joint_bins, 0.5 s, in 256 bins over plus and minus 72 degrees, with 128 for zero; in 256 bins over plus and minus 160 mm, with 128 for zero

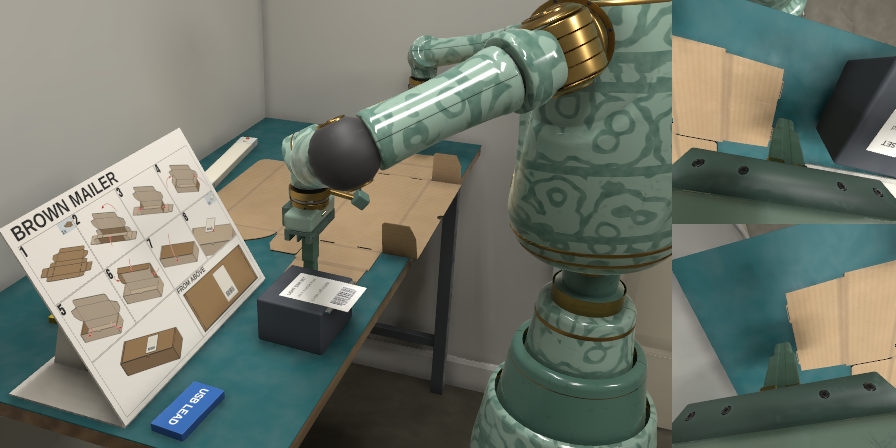R joints 54 51 -56 62 96 -92 26, 511 -468 42, 1 0 -100, -12 99 0, 0. L joints 69 49 -92 103 92 -86 89, 427 248 42, 0 1 -100, -12 99 1, 0. Torso joints 354. Base. Camera -146 1273 688, 41 -80 -43, -89 -46 1

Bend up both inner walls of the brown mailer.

127 127 128 126 126 131 126 1 126 127 128 127 126 130 127 1 128 128 128 128
